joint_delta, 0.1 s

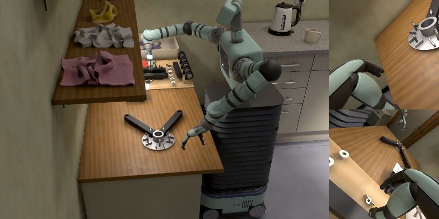R joints 54 78 -48 79 150 -90 -55, 496 -370 110, 0 1 -100, 4 100 1, 42, tips 12 12 104, 18 66 106, 4 67 105. L joints 36 124 -68 130 -152 22 -100, 359 470 106, 0 0 -100, -99 -17 0, 81, tips 13 10 103, 18 -89 104, 3 -89 105. Torso joints 213. Base. Camera 627 1745 1123, -9 -84 -54, -99 11 0

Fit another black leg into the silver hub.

R481486502451508470450500t500500500i500500500m500500500 L500500501500501500499500 B500500500
